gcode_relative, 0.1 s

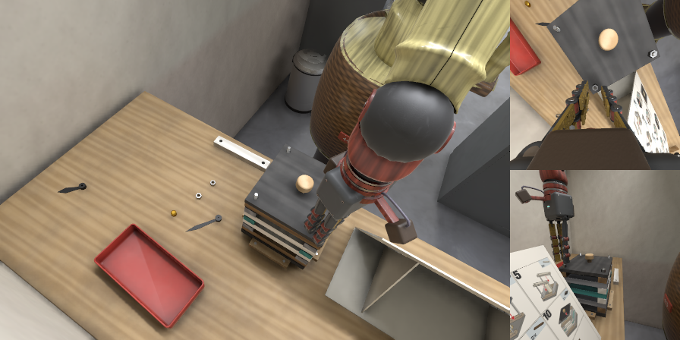R 550 75 211, 0 -1 -100, -92 40 0, 27. Base. Camera 813 66 695, -48 -27 -83, -60 80 8

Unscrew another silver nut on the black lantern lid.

G91 G1 X-0.5 Y0.1 Z-5.0 A0.0 B0.0 C-0.2 S0.0
